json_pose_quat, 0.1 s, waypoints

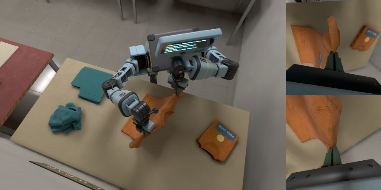R 615 -290 292, 26 5 -97, 71 66 23, 3. L 401 -53 290, 26 5 -97, 71 66 22, 3. Base. Camera 860 -321 1239, -45 5 -89, 17 99 -3
{"right": {"position": [0.615, -0.290, 0.292], "rotation": [0.107, 0.403, 0.905, 0.077], "gripper": 0.003}, "left": {"position": [0.401, -0.053, 0.290], "rotation": [0.108, 0.403, 0.906, 0.076], "gripper": 0.003}, "base": [0.000, 0.000, 0.000]}

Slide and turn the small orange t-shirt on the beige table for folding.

{"right": {"position": [0.614, -0.291, 0.323], "rotation": [0.100, 0.400, 0.908, 0.073], "gripper": 0.001}, "left": {"position": [0.401, -0.053, 0.320], "rotation": [0.103, 0.401, 0.907, 0.074], "gripper": 0.002}, "base": [0.001, 0.000, 0.001]}
